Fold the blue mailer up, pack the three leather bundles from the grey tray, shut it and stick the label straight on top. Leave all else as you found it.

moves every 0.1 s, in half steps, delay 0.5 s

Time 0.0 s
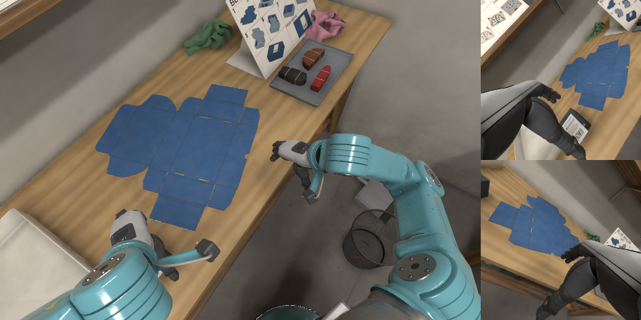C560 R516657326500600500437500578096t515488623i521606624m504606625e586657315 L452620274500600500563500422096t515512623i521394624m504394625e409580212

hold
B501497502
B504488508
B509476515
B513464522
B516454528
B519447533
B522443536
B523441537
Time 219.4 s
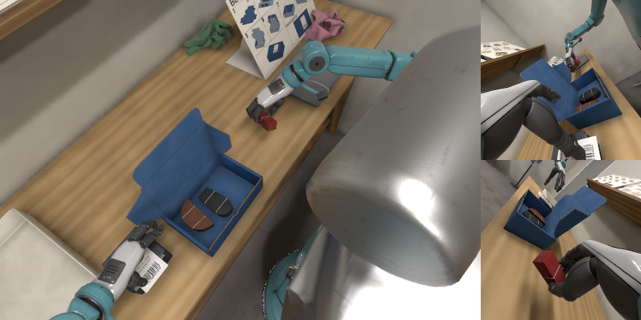C560 R501669377476597504414480454024t515527624i521566625m504566625e602637385 L436656278509594533475534409096t515512623i521395624m504393626e447602176

R473492409510476489500
R453496402515482494500
R435498408520488501500
R423500418523494505500
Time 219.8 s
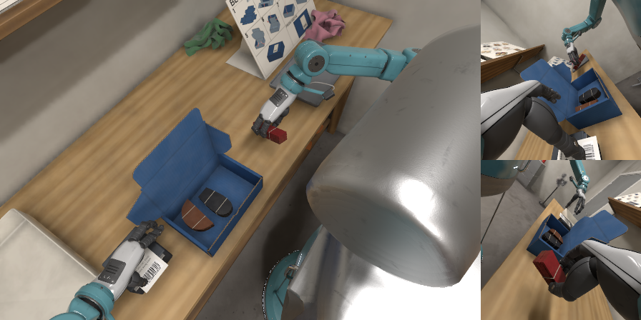C560 R506665361485599501428490432024t515527624i521566625m504566625e594638387 L436656278509594533475534409096t515512623i521395624m504393626e447602176

R416508435524498514500t502528490
R418518452527500520500
R428536482525502526500
R440554508522500529500
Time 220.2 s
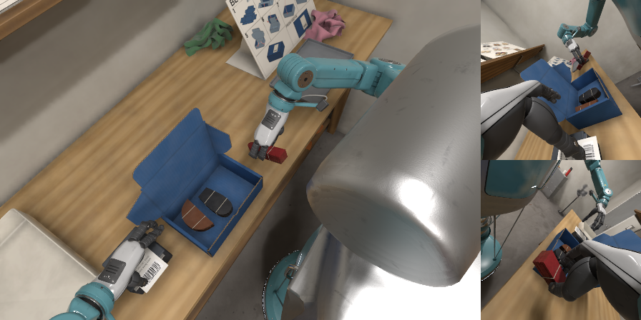C560 R499664342491599508440501420024t515527624i521566625m504566625e570646385 L436656278509594533475534409096t515512623i521395624m504393626e447602176

R461580517515500522500
R482594512510500516500
R495590507
R499572506
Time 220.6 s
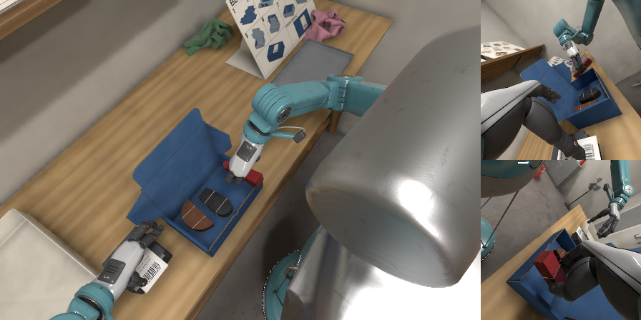C560 R482666330481594527440510420024t515527624i521566625m504566625e552650378 L436656278509594533475534409096t515512623i521395624m504393626e447602176

R501542504
R502518502
hold
hold
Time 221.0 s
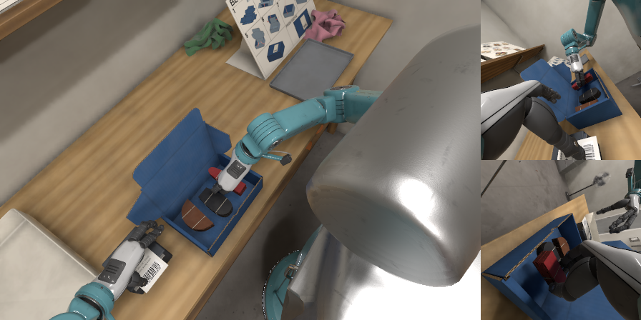C560 R474682332468588536439510422024t515527624i521566625m504566625e558657375 L436656278509594533475534409096t515512623i521395624m504393626e447602176

R500500500500500500500
hold
hold
hold
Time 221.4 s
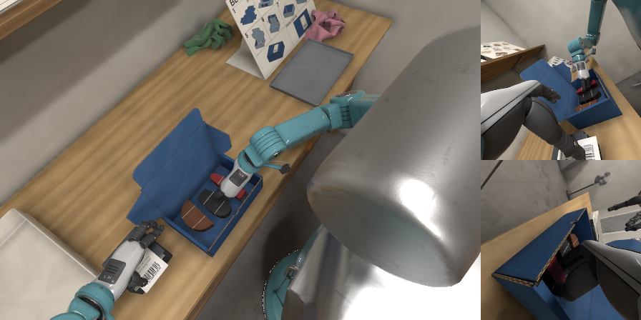C560 R474689332467587536439509422024t515527624i521566625m503566625e561658374 L436655278509594533475534409096t515512623i521395624m504393626e447602176

Rt502525492i500483495m501492497
Rt501511497i500493498m500497498
Rt500499500i499500500m500501500
Rt500499500i499501500
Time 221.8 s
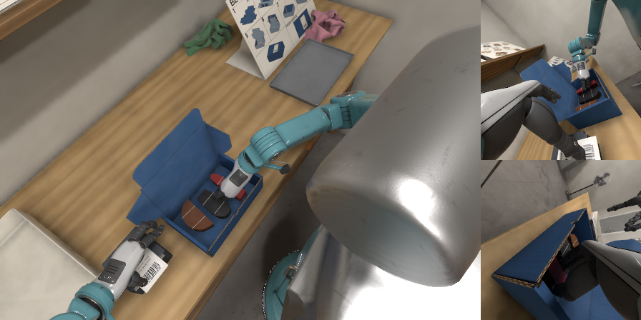C560 R473689332467587536439508421024t515527624i521566625m504566625e561658374 L436656278509594533476534409096t515512623i521395624m504393626e447602176

Rt500499500i500501500m500501500
Rt500499500i500502500m500502500
Rt500497500i500504500m500505500
Rt500495500i500507500m500508500
Ri501505500m501508500
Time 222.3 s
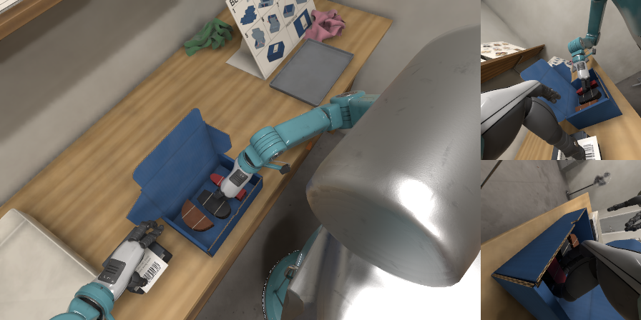C560 R474689332467587536439509421028t514524624i520567625m504567625e561658374 L436656278509594533475534409096t515512623i521395624m504393626e447602176

Rt501498500m501504500
hold
hold
Rm500500501 L500498500
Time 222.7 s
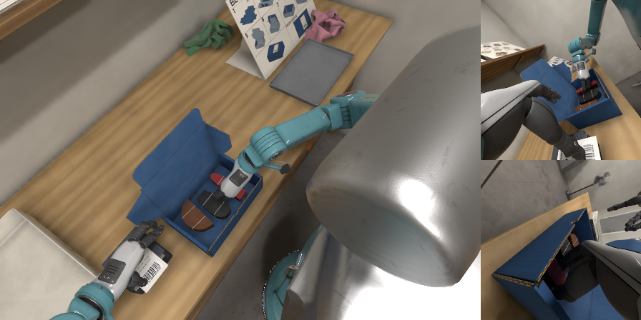C560 R474689333467587536439509422034t514522624i520570625m504570625e561658374 L436656278509594533475534409096t515512623i521395624m504393626e447602176

R502492500500500498500e500486498 L502486498e503498496
R502476500e502468498 L502470498e505488495
R500458500m500499500e502454498 L502456498e507478497
R500446500e500450498 L500448500e507472497
R500448500e502450498 L500450500e504468499
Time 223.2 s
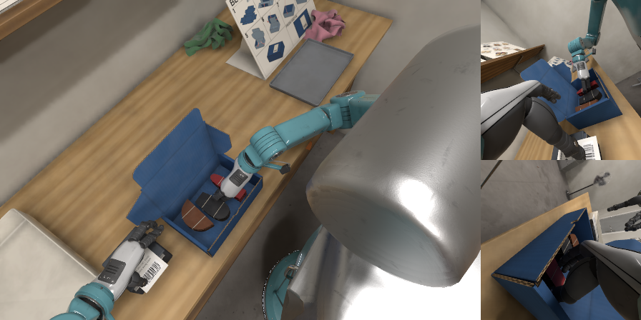C560 R474689333467587536439509422041t515519624i521574625m504576625e561658374 L436656278509594533476534409096t515512623i521395624m504393626e447602176

R500452500e502452498 L500454500e504466499
R500460500e505454497 L500458500e504468501
R500460502e505454497 L500460500e504468501
R500460500e505454497 L500460500e504468501
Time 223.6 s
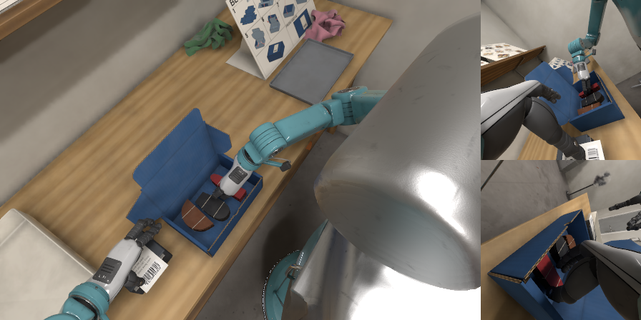C560 R474682332467588536439509422041t515519624i521574625m504575626e561650373 L437648278509594533475534409096t515512623i521395624m504393626e449598175

R500458500e505454497 L500458500e504470501
R500464500e505456495 L500464502e502470502
R500476500e507462495 L498476502e502476502
Le502494502
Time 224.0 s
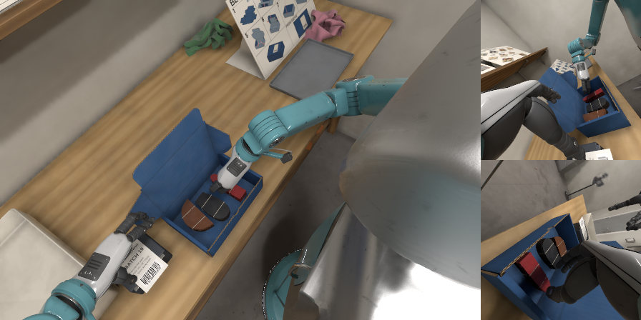C560 R474672333467588536439509422041t515519624i521574625m504575626e562640373 L437638278509594533475534409096t515512623i521395624m504393626e449591175

hold
hold
hold
hold
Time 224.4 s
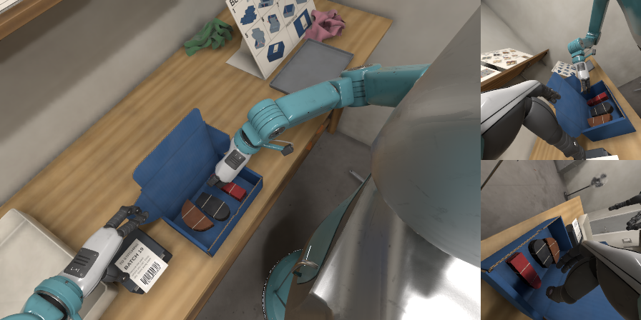C560 R474664333467588536439509422041t515519624i521574625m504575626e563631372 L437630278509594533475534409096t515512623i521395624m504393626e450585175

R499510494498500502500t500497501i500504500m500503500 L504502513501510508500t500492502i500503501m500504500
R496520487t500491501i500509500m500509500 L506506527501522518500t500486502i500509501m500509500
R494526485495502503500t500486500i500514500m500514500 L505508533503526523500t500485501i500512501m500511500
R492524485495502503500t500487500i500512500m500513500 L505508533503526523500t500489500i500512500m500511500
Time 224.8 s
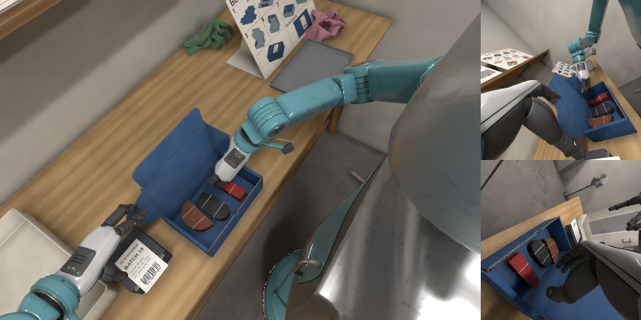C560 R474664333468588536439509422041t515519624i521574625m504575626e563630372 L436630278509594533476534409096t515512623i521395624m504393626e450585175

R494524485495500503500i500508500 L508508531503526523500t500491500i500510500m500511500
R494524485495500503500 L506506531503526525500t500496500i500504500m500511500
R494524485495502503500 L506506531503526525500t500496500i500504500m500505500
R494524483495502503500 L506508531503526523500i500503500m500504500
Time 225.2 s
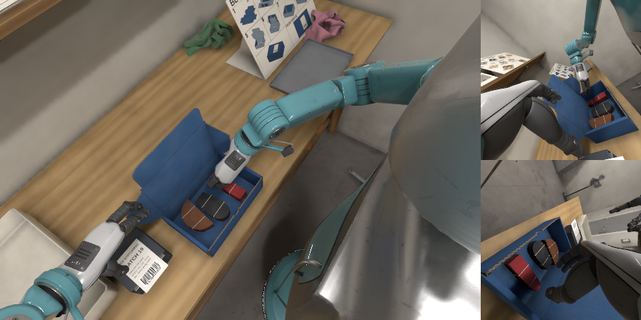C560 R473667331467588535439508422052t515514625i521580626m504581626e563632370 L437631281504594533464532412087t515502625i521402626m504400626e447587180

R494524483495500503500 L506508531501524522500t500493500i500504500
R494526485495500503500 L508508531501524522500t500500499i500501500
R494524485495500503500 L508508531503526525500t500495500i500504500m500503500
R496524485495500503500 L506508529503524523500t500502500i501500500m500501500
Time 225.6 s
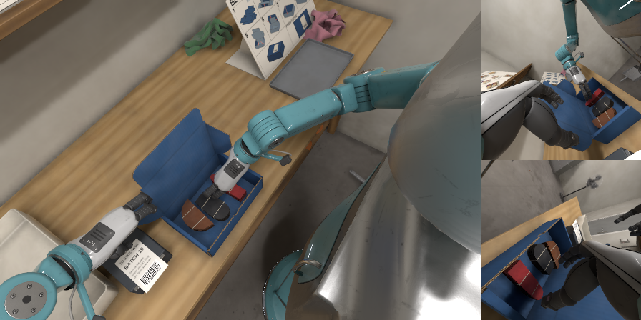C560 R472672328465588532438503422073t515503625i521591626m504591626e564635367 L438632288494594535443525422065t515492625i521412626m504413626e443589187

R497530492 L503504519502514514500t500502500
R498536498 Li500499500m500499500
R500536500 L500500500
R502534498
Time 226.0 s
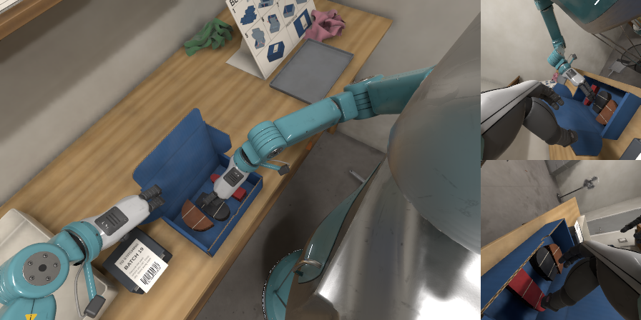C560 R470677324463588529437499422074t515503625i521591626m504591626e564637364 L439634295486592538426515435058t515489624i521415626m504416626e440590195

R502522500
R502520502
Rt503502500
Rt504502500i502500500
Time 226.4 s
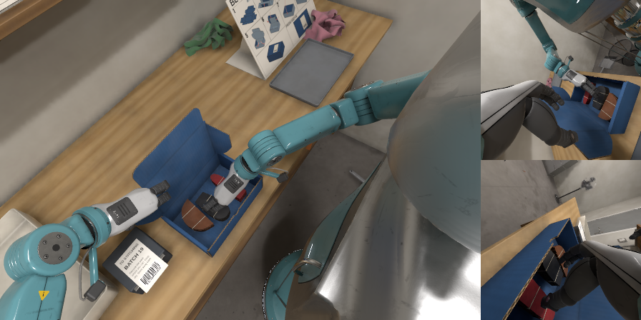C560 R470684323462588528437498422074t515503625i521591626m504591626e565639362 L439635298481590540419509442059t515490624i521416626m504416626e439590198

hold
Rt505503500i503500500
L498500502
Rt506504500 L496500501
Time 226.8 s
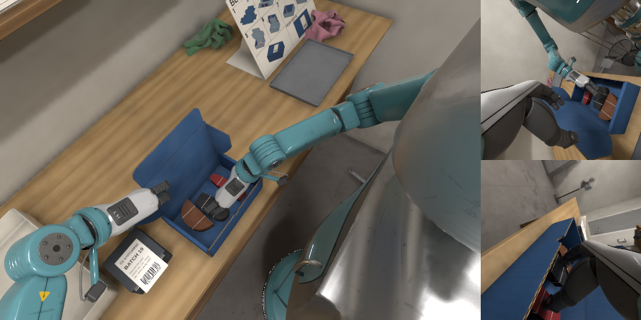C560 R470686322461588527437496422075t512501624i520591625m504591626e566640361 L439635298481590540419509441060t515491624i521416626m504416626e439590198

Rt506504501
Rt506504501i503499501
Rt507504501
Rt507505501
hold
Rt507505501i503498500
Rt507505501 L487502508498508498500
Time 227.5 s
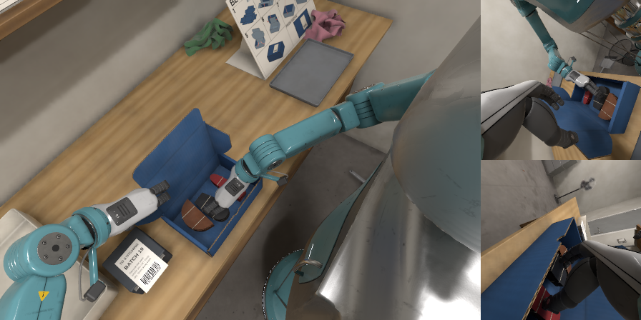C560 R469685322461588527437496422075t513501624i521591625m504591626e566640361 L439635298481590540419509441060t515491624i521416626m504416626e439590198

L469502522495522491500
Rt507506501 L461504531494532487500
Rt508506501 L463506531494534487500
Ri503497501 L475512523495530489500
L486526512497522492500
Rt508506500 L493544503497512495500
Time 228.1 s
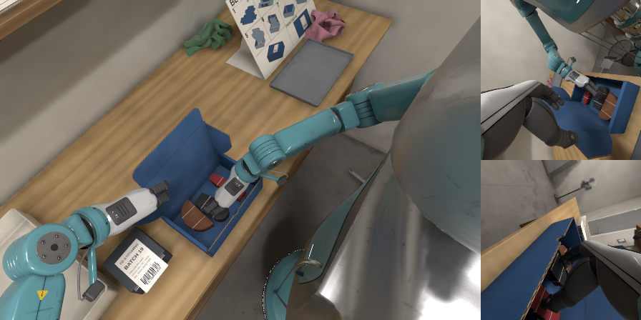C560 R469685322461588528437496422075t514502624i521592625m504591626e565640361 L437635299484590540417510445060t515491624i521416626m504416626e438591202

Ri502496500 L496558499
L498552500500490502500
L502528502502476502500
L506506503502466502500
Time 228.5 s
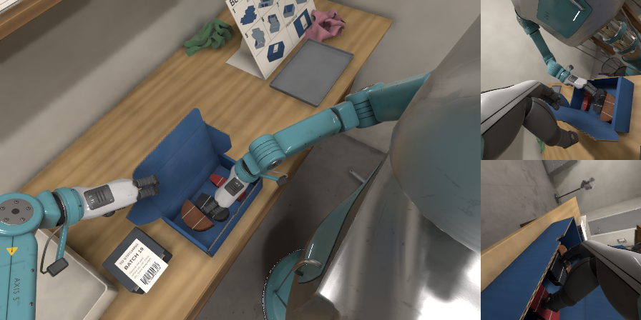C560 R469685322461588528437496422074t515502625i522592625m504591626e565640361 L432637304502592539408516465060t515491624i521416626m504416626e437594218

Ri502495501 L506500503502462502500
Rt508507501i501495501 L508500503502462502500
L510500499502462500500
L514500498502462500500
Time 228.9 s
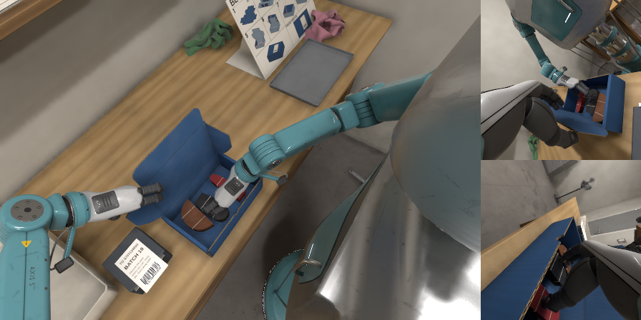C560 R469685322461588527437496422074t515502624i522592625m504591626e565640361 L432647305502593538409517463060t515491624i521416626m504416626e438598217

L514500498502462500500e501478464
L516500500500462498500t502499501
L516500502500462498500m499499500
Rt508507500 L518500505499462496500t503498501
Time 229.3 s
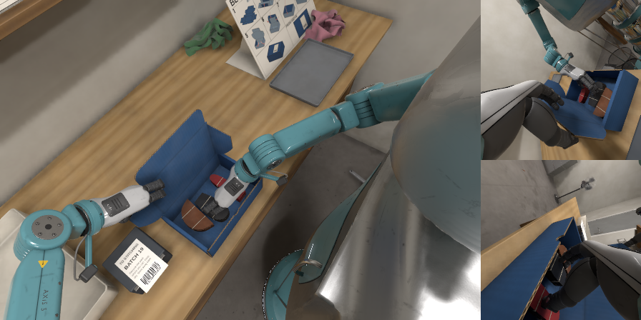C560 R469685322461588527437496422074t515502624i521591625m504591626e565640361 L433647305490592537421516440061t514492624i521416626m504416626e438597207

L519500509499462496500t504498500
L521502511499466496500t502498500i500501500m499501500
Ri502495501 L518500513501474496500t502494500i500504500m500502500e503520505
L520500517501480496500t501491499i500507499m500503499e509552505
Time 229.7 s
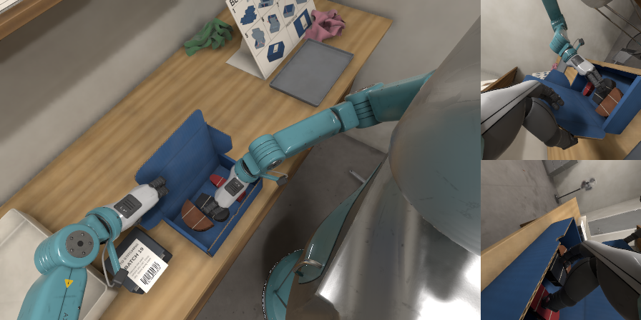C560 R469685322461588528437496422074t515503624i521591625m504591626e565640361 L436647304480592534440516421060t513492624i521416626m505417625e439592201

L519500521500482498500t501493500i500504500m500501500e523594509
L515500520500482498500t501501500i500496500m500497500e534614515
Rt507505501 L520500531498486498500t501503500m500496501e536606533
L518502527e529580535
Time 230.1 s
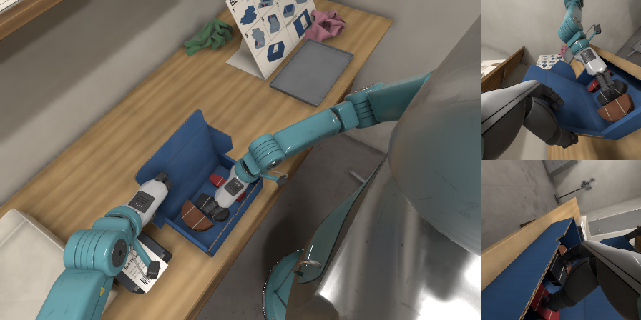C560 R469685322461588528437496422073t515504624i521591625m504591626e565640361 L440647306475593527462516409059t514491625i521416626m504418625e439592201

Ri501496500 L491504491500508502500m500497500e517532492
Rt507504501 L468504457500522502500t503498500e505488454
L464502456499532504500t503497500
Rt506503501 L473502474501536504500
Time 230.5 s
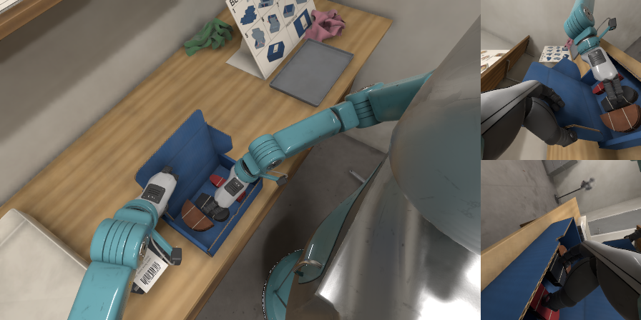C560 R469685322461588527437496422072t516504624i521590626m504591626e565640361 L444647309473593525474518405057t514490625i521419626m504419625e444611205

Rt506503500 L482502487502536502500t501498500
Rt506502500 L487502494500530502500t499499500
Ri502497500 L492500497500518502500m500501500
Lt499500500
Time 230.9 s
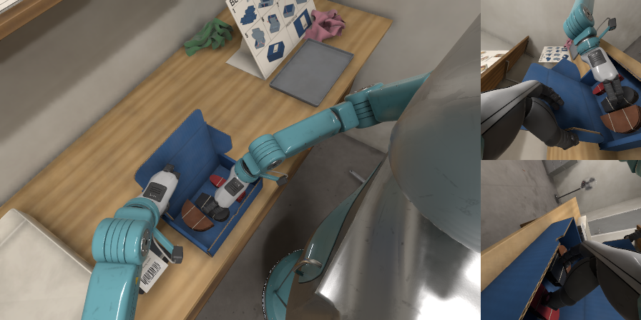C560 R469685322461588528437497422071t516505625i521590626m504591626e565640361 L442647306474593527465517408062t515492624i521416625m504415625e446613200

Rt506501500
hold
L500492500503500494500t500505500i500495500m500495500
Ri502498501 L507466493512502484500
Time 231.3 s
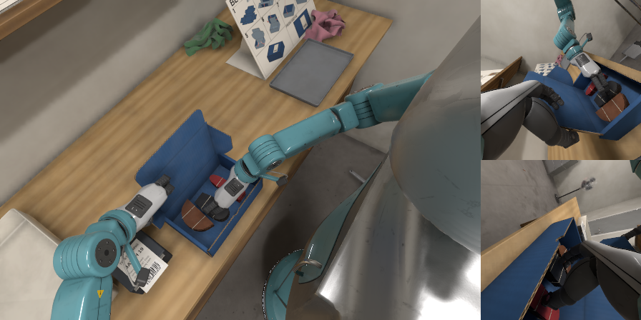C560 R469685322461588528437497422071t515504625i521590625m504591626e565640361 L439647304479592533444516419060t516491624i521416625m504415625e445611200

Rt506500500 L510448489522504475500
L509444491524504473500t500502500
L508450501524504471500m500499500
Rt506500500i502499500 L507454509524504471500
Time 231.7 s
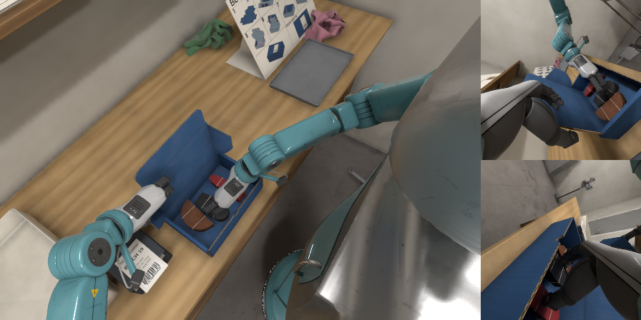C560 R469685322461588528437497422071t515504624i521590625m504591626e565640361 L439647303480592534443517420060t515491624i521416625m504416625e445610200

L506460517526502471500
Rt506499501 L503466523526502473500
Ri502500500 L500474526526498473500
Rt506499500 L494484525522490475500
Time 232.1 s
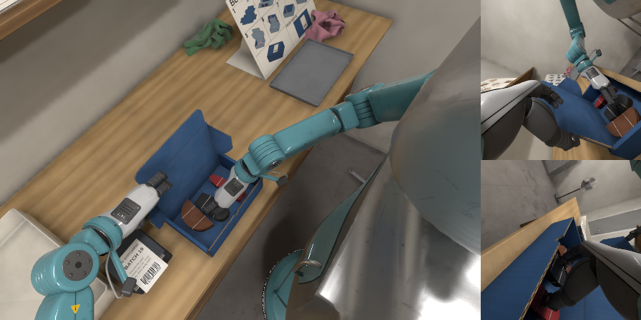C560 R469685322461588527437496422071t515504624i521589626m504591626e565640361 L442636302496588547446538425069t515495624i521411625m504411625e447611195

L489494523516482474500
L485498520512478475500
Rt505498500 L485506522503476476500
L487520522489478478500
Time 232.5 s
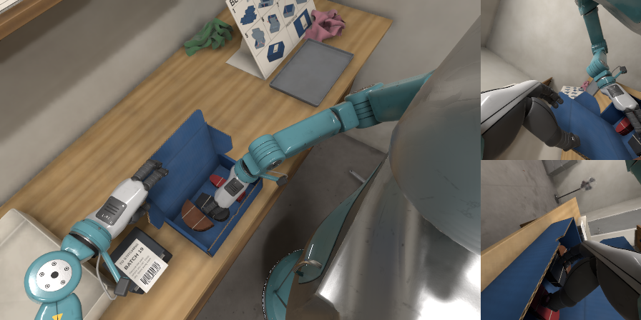C560 R469685322461588528437496422072t515504624i521590625m504591626e565640361 L443627306514576563454561436070t515496624i521411625m504411625e449617197

Ri502500500 L487530520481484481500
L488530514484490488500
Ri502501500 L493528507495498493500
L500528500510510499500
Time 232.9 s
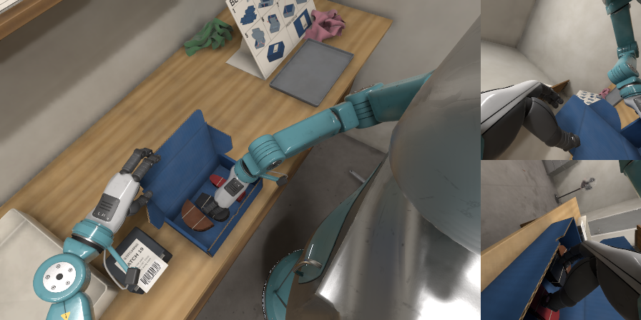C560 R469685322461588528437496422072t515504624i521590625m504591626e565640361 L441625311518566573475575438070t515496624i521411625m504411625e452621198

L505526495519520507500i500509501
Rt506498501 L507522491518528513500i500512501m500502500
Ri502501501 L512518488514530516500i500515501
L518516486510532518500i500517502
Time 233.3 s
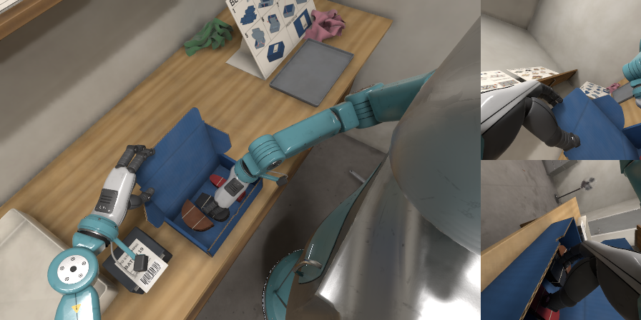C560 R469685322461588528437497422072t515503624i521590625m504591626e565640361 L439629314518570569491571430074t515496624i521405625m504410625e450619199

Rt506497500 L523516483505534519500i499519502
L525516483505534519500i499520502
L524512487503532519500i500512501
Ri502501500 L522508489499530524500i500496500m501500500
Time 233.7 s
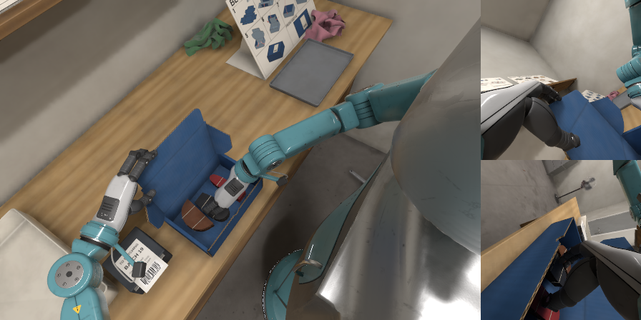C560 R469685322461588528437497422072t515504625i521590625m504591626e565640361 L440632313526561575478579443075t515496624i522401624m504410625e454627204

L520508491496528528500t498501500i500492500
Rt506498499 L517508492494528529500i500493500
L517510496494526529500t495502500i500496500m502499501
Ri502501499 L516512498492526529500t494503499i500497499
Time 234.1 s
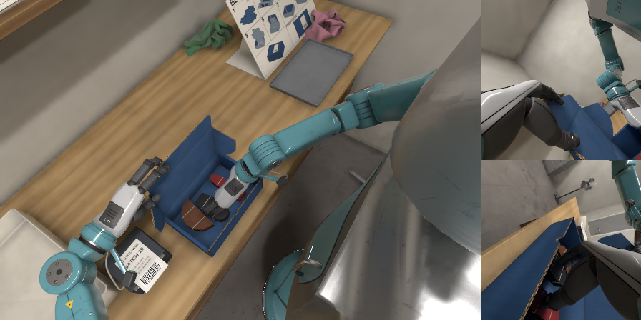C560 R469685322461588527437496422073t515503625i521590626m504591626e565640361 L445634309535560572456578456065t516495625i521419626m503411625e453627208

Rt506499500 L516514500491522531500t492504499
L516516504489518537500t490506499i499497499
Ri502501500 L515518506486514538500t489507498i497498499
Rt506501501 L515520506484510538500t488507499m506499502
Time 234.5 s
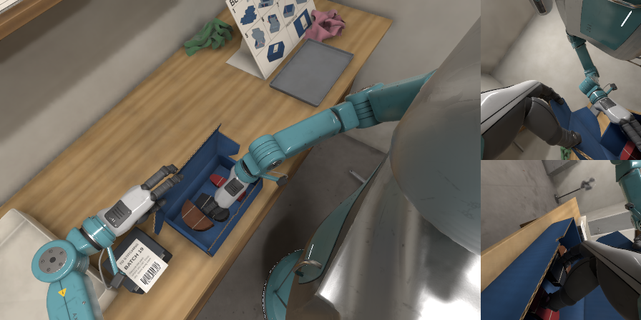C560 R469685322461588527437496422074t515502624i521590626m504591626e565640361 L450635307536569563435567464066t520493625i521413626m502411625e449622211

L513522506482506538500t489506499i496500500m507498503
Ri503501501 L511524508480500540500t489505499m508497503
L507526507480494540500i494500500m509496503
Rt507502501i503501501 L503524505480490538500i492506500m509494503
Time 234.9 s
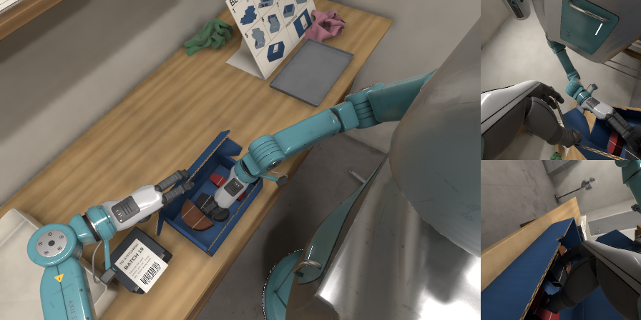C560 R469685322461588528437497422075t515501624i521591625m504591626e565640361 L452637305527579555418549470068t520494625i524409625m500412624e446618212

Rt507502500 L502516500481488534500t503498501i496503501m501503501
L502510498481484532500t505492501i500505501m498506499
L502508498482480530500t505487501i501507501m497509499
Ri503499500 L502508498482478528500t504480499i501512500m498511498
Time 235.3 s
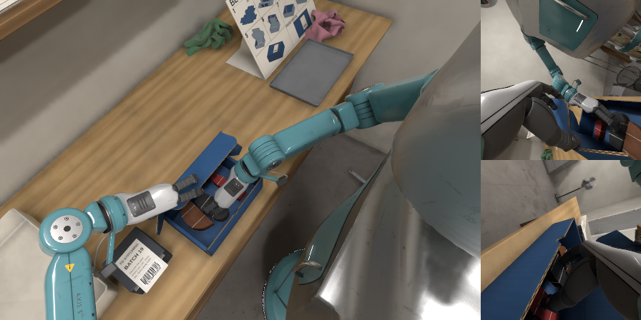C560 R469685322461588528437497422075t515501624i521591625m504591626e565640361 L454639305506588547408524468075t511499624i526404625m502413625e444614211

L500506500487482518500t502484499i500508500
L496496499499494496500t501489499m500509499
Rt507503501 L492490501509502477500t500494499i500502499m500508500
L488486500514506470500t500497500i500501500m500505501
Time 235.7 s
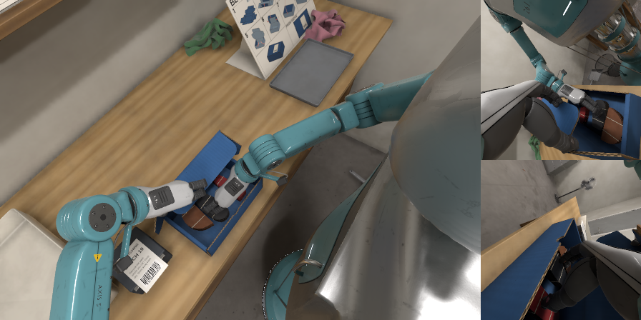C560 R469685322461588528437496422075t515502624i521592626m504591626e565640361 L454642305481592534410497457071t513496625i520411626m505410626e442610212

Rt507504501i502498501 L488486500515506468500t500499500i500499500
L488484502515504466500t499500500i500498500
L486484502517502466500t499498500i500501500m500503500
Rt507504500i502497500 L482482499517500466500
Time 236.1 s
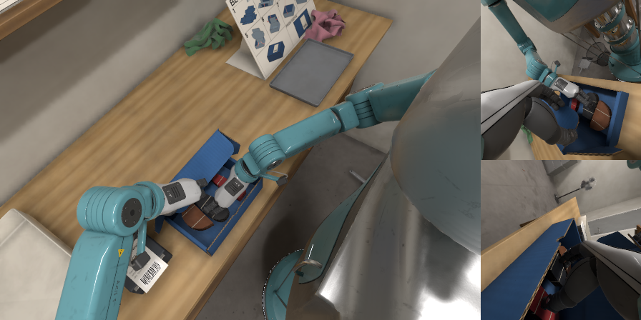C560 R469685322461588528437496422075t515502624i521592625m504591626e565640361 L453642303473592527414490450051t516486624i521420626m504420624e442609211

L478482497517498466500t500498500i500501500m500502500
Rt507505500 L476480499517498468500i500501500
L474480498519498468500t500503500m500492500
Rt507505501i501496501 L472480498517498468500t500507500i501495500m500489500
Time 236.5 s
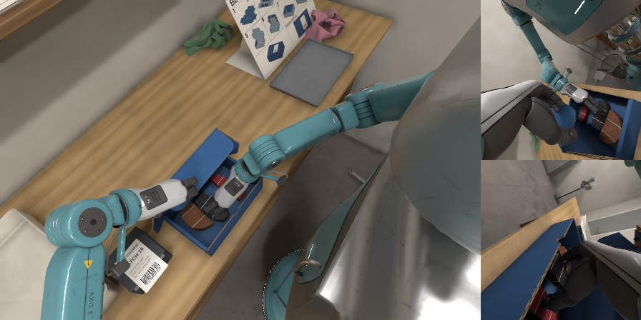C560 R469685322461588527437496422075t515502624i521592626m504591626e565640361 L452638303495593537413515452049t516486624i521420625m504424625e443611209

L474482496514498472500t500511500i501488500m500486500
Rt507505501 L484490498i501490500
Ri501495500 Li500495500
Rt507506501 L498500502
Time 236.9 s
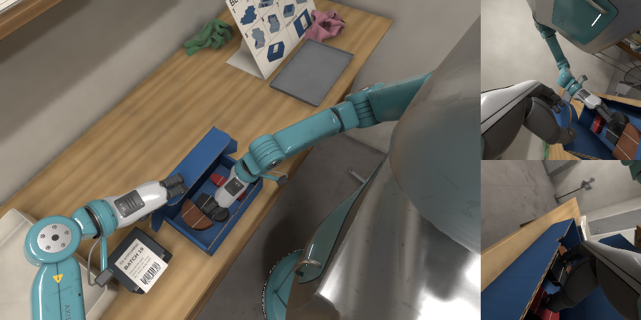C560 R469685322461588527437496422075t515502624i522592625m504591626e565640361 L449634303516586548420540455046t515484624i521421625m504426625e445614208

hold
R506510503t508503501i502498501m500502500 L492502501500498498500t500504500i500497500m500496500
R506488503 L478504497501494494500i500496500
R508460499 L469506493501490492500t500504500
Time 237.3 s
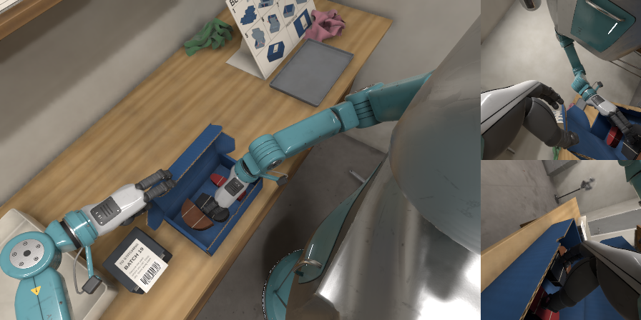C560 R469685322461588527437496422075t515502624i521592626m504591626e565640361 L445631303528579555428555458068t515494624i522410626m504412625e446616208

R517430492t503499500i500501500 L467508489501488492500
R533418495498502500500t495497499i499503499 L471508490501488490500m500499500
R547422511492506497500t493496499i498503499 L477508491501488490500
R559434529489508494500 L483506493503490492500
